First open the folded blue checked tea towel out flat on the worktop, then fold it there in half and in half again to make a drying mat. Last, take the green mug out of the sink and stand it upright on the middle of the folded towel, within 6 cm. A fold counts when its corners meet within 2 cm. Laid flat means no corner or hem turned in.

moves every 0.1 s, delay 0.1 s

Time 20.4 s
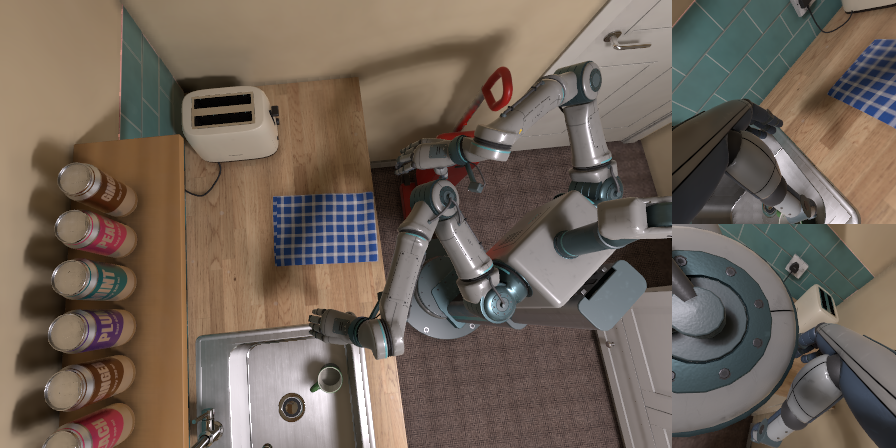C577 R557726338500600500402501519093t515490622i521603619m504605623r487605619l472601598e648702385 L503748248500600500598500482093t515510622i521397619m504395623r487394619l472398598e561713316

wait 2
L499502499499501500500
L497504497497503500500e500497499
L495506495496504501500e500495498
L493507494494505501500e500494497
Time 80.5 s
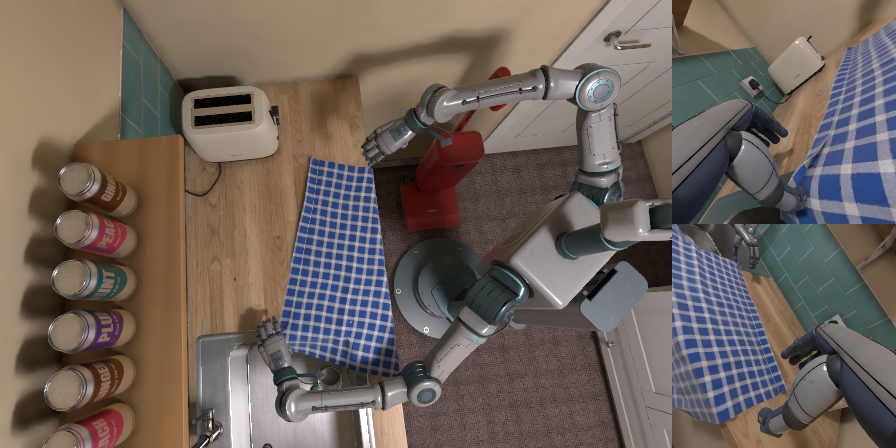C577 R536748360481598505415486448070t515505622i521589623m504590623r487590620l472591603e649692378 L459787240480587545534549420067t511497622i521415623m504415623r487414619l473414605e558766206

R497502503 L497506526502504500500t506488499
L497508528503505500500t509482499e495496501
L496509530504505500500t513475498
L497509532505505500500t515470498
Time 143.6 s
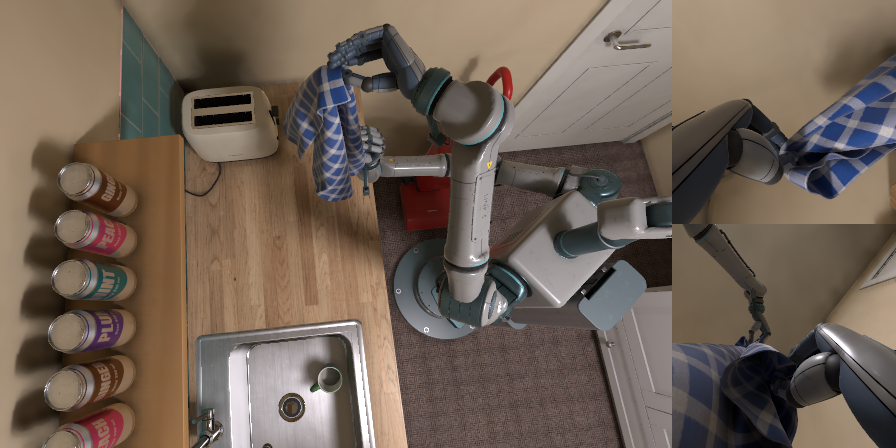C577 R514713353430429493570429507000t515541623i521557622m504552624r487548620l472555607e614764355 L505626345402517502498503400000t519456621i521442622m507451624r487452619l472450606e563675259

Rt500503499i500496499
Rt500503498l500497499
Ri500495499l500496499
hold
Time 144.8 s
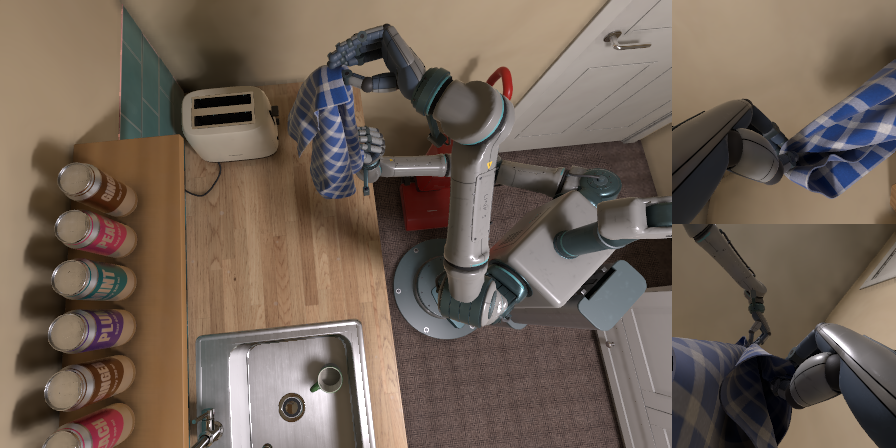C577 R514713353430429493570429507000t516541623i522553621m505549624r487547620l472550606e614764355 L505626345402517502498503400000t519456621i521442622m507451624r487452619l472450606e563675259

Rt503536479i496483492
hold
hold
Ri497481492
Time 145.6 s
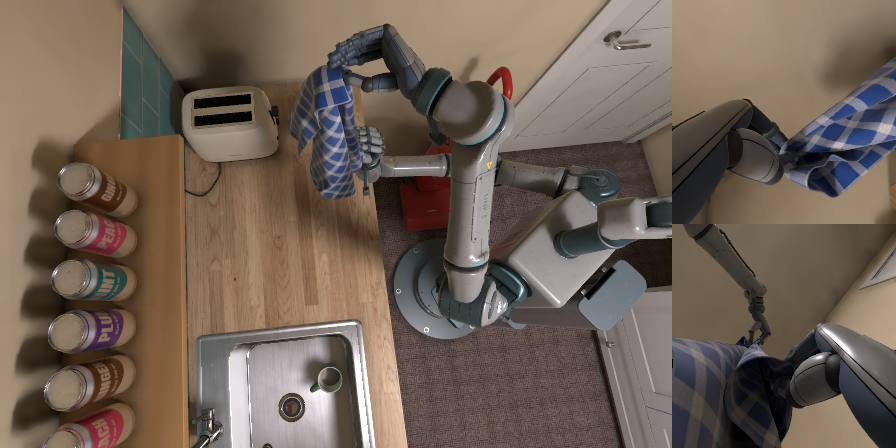C577 R514713353430429493570429507000t516542623i522554621m505548623r487547620l472550606e614764355 L505626345402517502498503400000t519456621i521442622m507451624r487452619l472450606e563675259

hold
hold
hold
hold
hold
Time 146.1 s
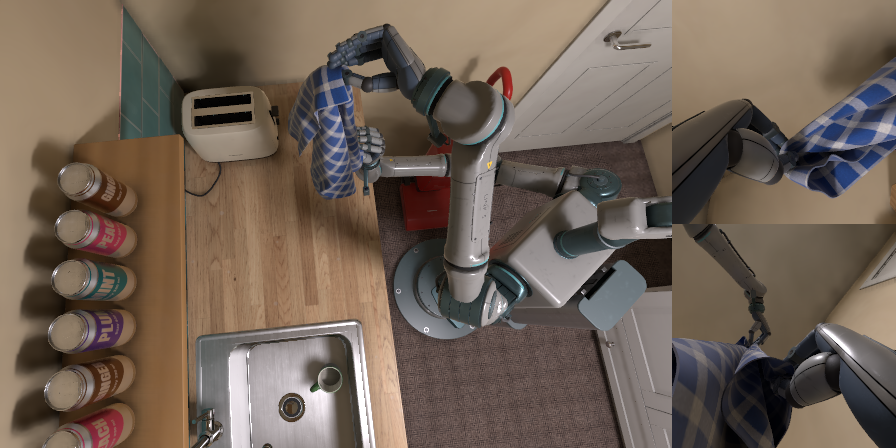C577 R514713353430429493570429507000t516542623i522554621m505548623r487547620l472550606e614764355 L505626345402517502498503400000t519456621i521442622m507451624r487452619l472450606e563675259

hold
hold
hold
R503498503506497495500 L481508501500500497500
R506497505512495491500 L463516502501500494500
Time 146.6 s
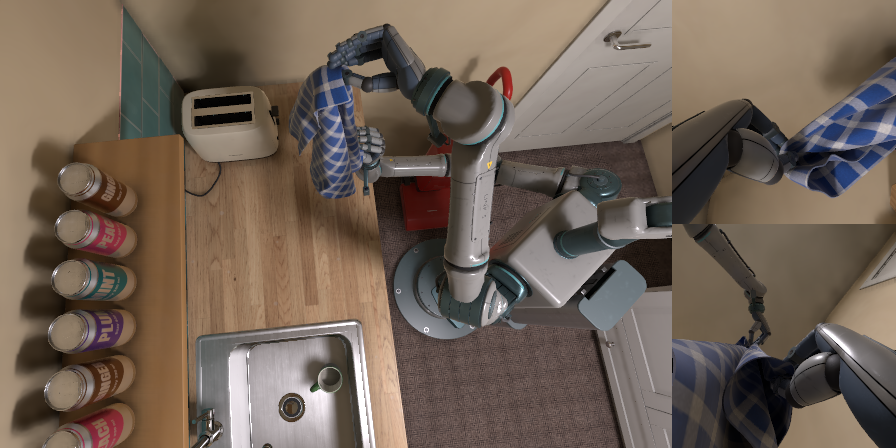C577 R514713353430429493570429507000t516542623i522554621m505548623r487547620l472550606e614764355 L505626345402517502498503400000t519456621i521442622m507451624r487452619l472450606e563675259

R507499508514494489500 L456521505501501493500
R506500508514494489500 L456523505501501493500
R508498507515495489500 L458524503502501493500
R508497505516495490500 L461525502502501493500
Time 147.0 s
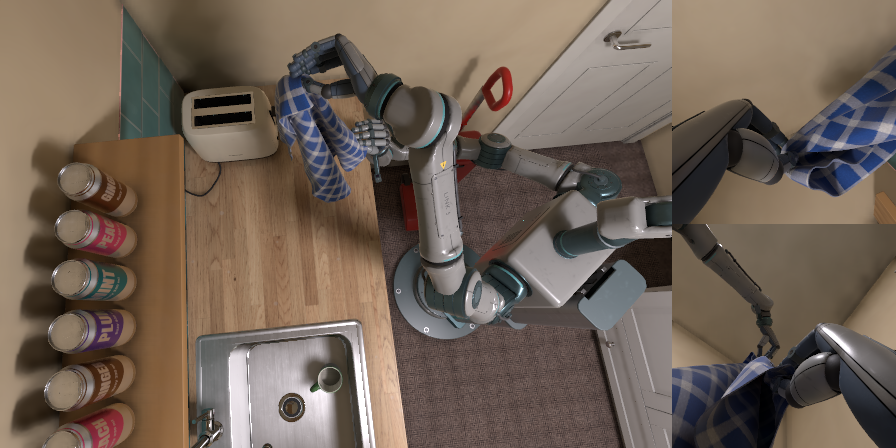C577 R516713355421444475558419498000t516542623i522554621m505548624r487547620l472550606e623763371 L488635347404527503498504400000t519456621i521442622m507451624r487452619l472450606e557679263

R508496505516496490500 L462528502502501492500
R507497506516497490500 L464531504501501492500
R507497507516498490500 L465534505501501493500
R508497506516499491500 L468535505502500493500
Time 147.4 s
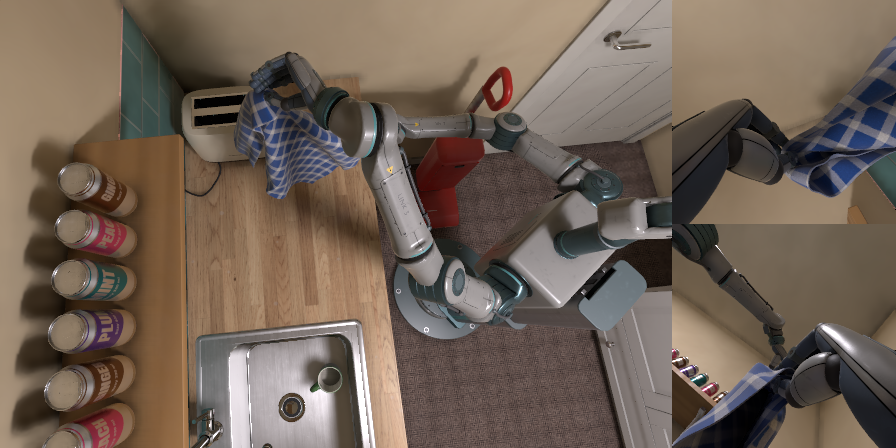C577 R520712356416465459546413481000t516542623i522554621m505549624r487547620l472550606e631755383 L471648348408539505497507400000t519456621i521442622m507451624r487452619l472450606e551684269

R508496505516501491500 L471537504502500492500
R508496504516502490500 L474539505501501493500
R508496504516503490500 L476540506501501493500e485518505
R507496504516504491500 L478542506502501493500e484519503
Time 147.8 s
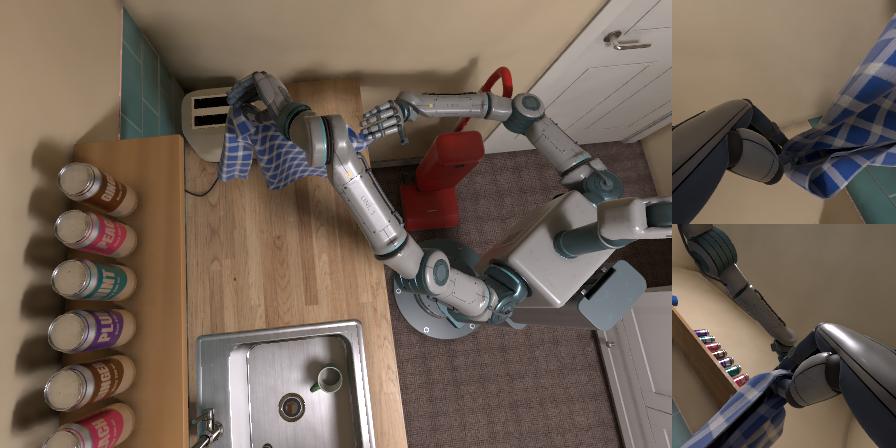C577 R522712358412484454535414463000t516542623i522554621m505549624r487547620l472550606e639743391 L459662350412548507497509400000t519456621i521442622m507451624r487452619l472450606e545690272

R506497504515505491500 L480543506502501492500e488517501
R507497503515506491500 L483542505501501493500e489516500
R507497502513506491500 L487539505501501494500
R506497502511506492500 L491535505501501494500
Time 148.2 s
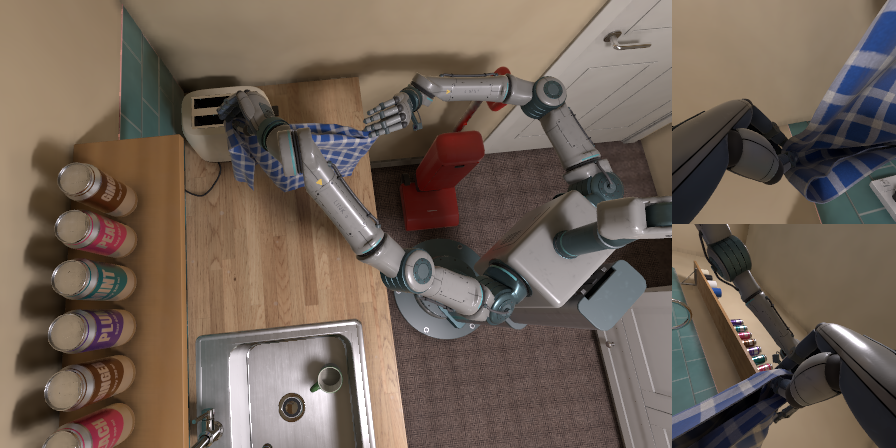C577 R525711360409510461517422439000t516542623i522554621m505549624r487547620l472550606e648731395 L449683354419558509497511401000t519456621i521442622m507451624r487452619l472450606e540698273

R504498501510505493500 L492531504501500495500
R503498501509505494500 L492530503501500495500
R502498500508505494500m500488493 L492529502501501495500
R501499499507505495500 L493528502501501496500
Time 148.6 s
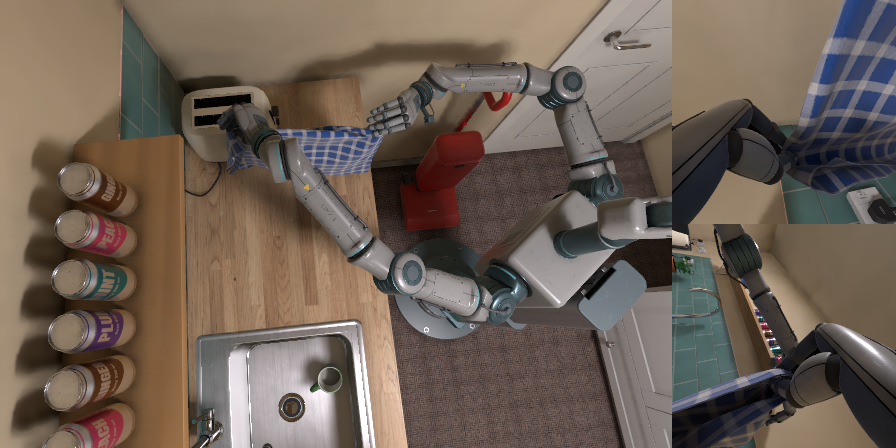C577 R527711361408525471504431427000t516542623i522554621m505549624r487547620l472550606e653721395 L446698355424564510498513401000t519456621i521441622m507451624r487452619l472450606e536703272

R501499499505505496500 L493530502501500496500
R501499499503505497500 L493528502501500496500
L495517501
L498506500
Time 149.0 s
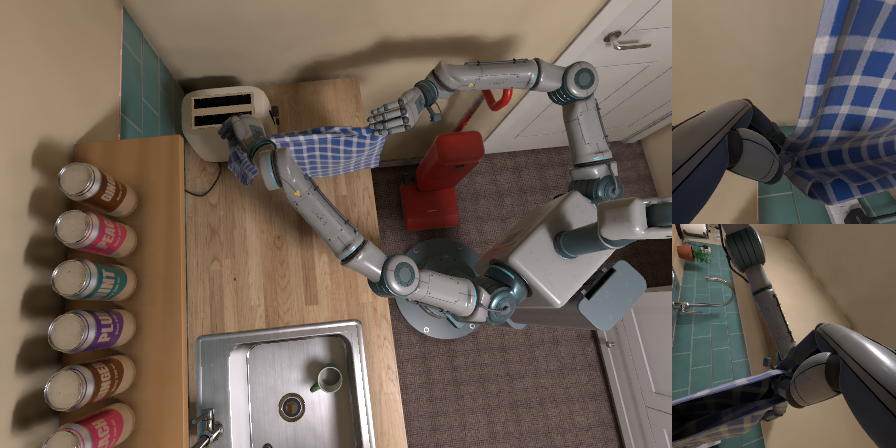C577 R527711361408533480494437422000t516542623i522554621m504548624r487547620l472550606e656715394 L443711356428569512498515401000t519456621i521441622m507451624r487452619l472450606e534707272

hold
hold
R500500500
hold
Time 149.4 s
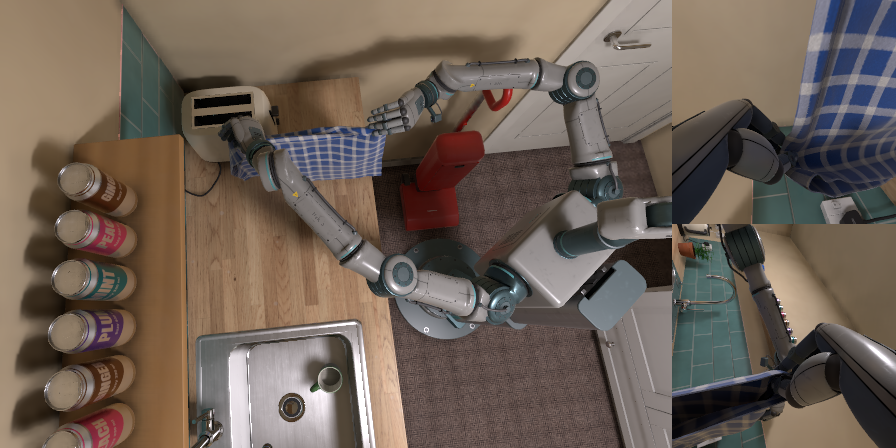C577 R528711361408533481493437422000t516542623i522554621m504548624r487547620l472550606e657715394 L442712357429569512498515401000t519456621i521441622m507451624r487452619l472450606e533708271

hold
hold
hold
hold
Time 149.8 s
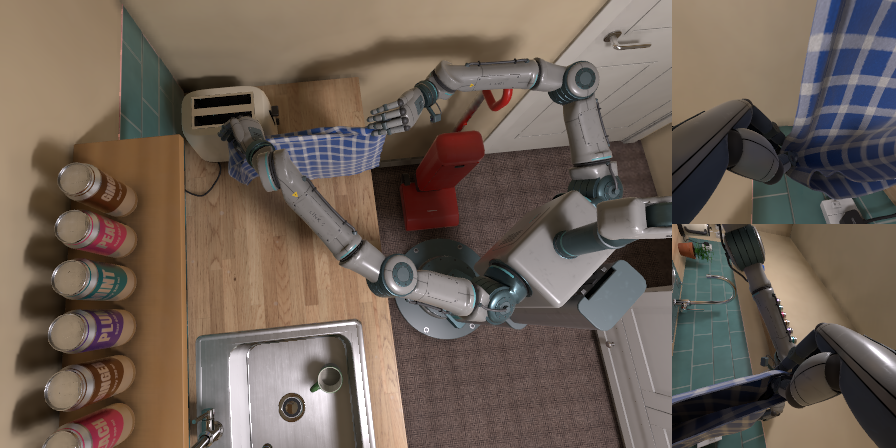C577 R527711361408533481493437422000t516542623i522554621m504548624r487547620l472550606e656715394 L442712356429569512498515401000t519456621i521441622m507451624r487452619l472450606e533708271

hold
hold
hold
hold
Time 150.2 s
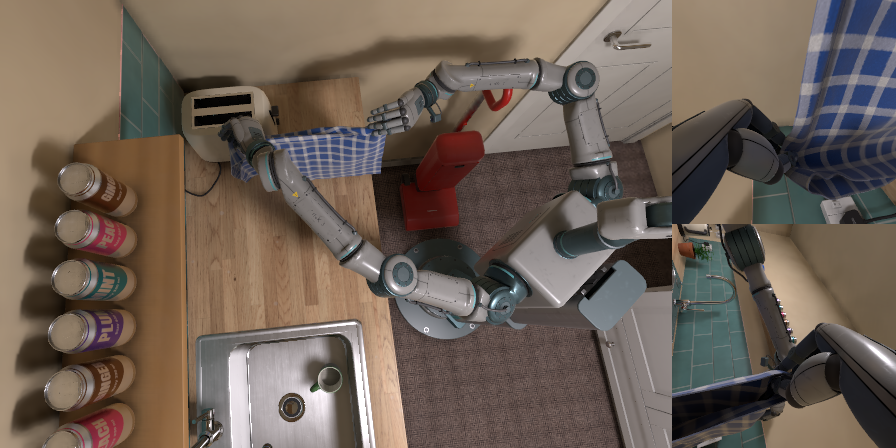C577 R527711361408533481493437422000t516542623i522554621m504548624r487547620l472550606e656715394 L442712356429569512498515401000t519456621i521441622m507451624r487452619l472450606e533708271

hold
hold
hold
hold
